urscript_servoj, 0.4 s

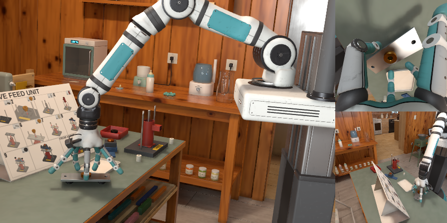R joints -9 62 84 0 34 85, 642 97 43, 0 0 -100, 26 -97 0, 78, tips 0 -47 147, 110 -36 132, 28 38 147, -27 37 147, -111 -36 131. Torso joints 810. Camera 313 1421 565, 6 -97 -22, -99 -7 8
servoj([-0.1653, 1.0771, 1.4731, -0.0023, 0.5878, 1.4789])
rq_move(130)
set_thumb([0.000, -0.047, 0.147])
set_index([0.110, -0.036, 0.132])
set_middle([0.028, 0.038, 0.147])
set_ring([-0.027, 0.037, 0.147])
set_little([-0.111, -0.036, 0.131])
set_torso([0.810])

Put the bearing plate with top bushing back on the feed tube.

servoj([-0.1636, 1.0967, 1.4609, -0.0022, 0.5803, 1.4772])
set_index([0.114, -0.037, 0.128])
set_ring([-0.028, 0.038, 0.147])
set_little([-0.114, -0.037, 0.128])
